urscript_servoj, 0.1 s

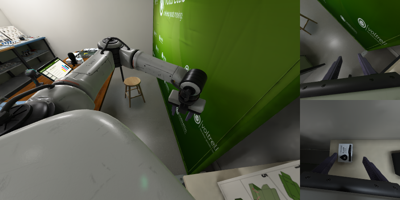R joints 94 48 -106 72 83 -63 71, 641 -381 930, 35 -7 -93, -65 -74 -18, 98. L joints 99 44 -102 118 -105 86 -86, 463 203 962, 28 15 -95, 34 -94 -4, 60. Torso joints 390. Base. Head 48 42. Camera 126 62 1365, 50 55 -67, 74 -67 0
servoj([1.6466, 0.8377, -1.8419, 1.2573, 1.4555, -1.0922, 1.2309]) # right
rq_move(60) # right
servoj([1.7278, 0.7738, -1.7752, 2.0605, -1.8352, 1.4984, -1.4999]) # left
rq_move(136) # left
set_torso([0.390])
set_base([0.000, 0.000, 0.0000])
set_head([0.8391, 0.7329])

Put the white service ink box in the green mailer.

servoj([1.6415, 0.6132, -1.9257, 1.0756, 1.4032, -1.1335, 1.1889]) # right
servoj([1.7320, 0.7745, -1.7722, 2.0628, -1.8300, 1.5016, -1.5000]) # left
set_torso([0.388])
